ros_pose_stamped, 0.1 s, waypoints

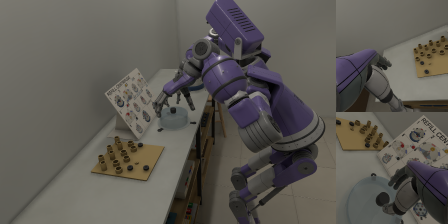R 495 -95 124, -1 0 -100, 82 57 0, 44, tips 15 17 124, 24 76 125, 6 76 125, -10 41 66. L 330 400 340, 0 0 -100, -92 -39 0, 96, tips 15 12 123, 21 -106 124, 4 -106 125, -13 -107 122. Base. Camera 105 1153 731, 29 -85 -45, -96 -28 -7
right_pose: {position: {x: 0.4948, y: -0.0949, z: 0.1236}, orientation: {x: -0.463, y: -0.886, z: 0.001, w: 0.003}}
right_gripper: {position: 0.0441}
right_thumb: {thumb_x: 0.0145, thumb_y: 0.0173, thumb_z: 0.1245}
right_index: {index_x: 0.0241, index_y: 0.0765, index_z: 0.1254}
right_middle: {middle_x: 0.0064, middle_y: 0.0763, middle_z: 0.1252}
right_ring: {ring_x: -0.0098, ring_y: 0.0407, ring_z: 0.0657}
left_pose: {position: {x: 0.3302, y: 0.3999, z: 0.3405}, orientation: {x: 0.833, y: -0.553, z: 0.000, w: 0.000}}
left_gripper: {position: 0.0960}
left_thumb: {thumb_x: 0.0151, thumb_y: 0.0120, thumb_z: 0.1231}
left_index: {index_x: 0.0211, index_y: -0.1057, index_z: 0.1242}
left_middle: {middle_x: 0.0040, middle_y: -0.1062, middle_z: 0.1253}
left_ring: {ring_x: -0.0125, ring_y: -0.1069, ring_z: 0.1215}
base: {forward: 0.0000, left: 0.0000, turn_left: 0.000}

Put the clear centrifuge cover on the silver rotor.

right_pose: {position: {x: 0.4948, y: -0.0949, z: 0.1036}, orientation: {x: -0.463, y: -0.886, z: -0.002, w: 0.004}}
right_gripper: {position: 0.0442}
right_thumb: {thumb_x: 0.0146, thumb_y: 0.0165, thumb_z: 0.1244}
right_ring: {ring_x: -0.0098, ring_y: 0.0407, ring_z: 0.0658}
left_pose: {position: {x: 0.3301, y: 0.4001, z: 0.3405}, orientation: {x: 0.832, y: -0.555, z: 0.002, w: 0.001}}
base: {forward: 0.0000, left: 0.0002, turn_left: 0.000}
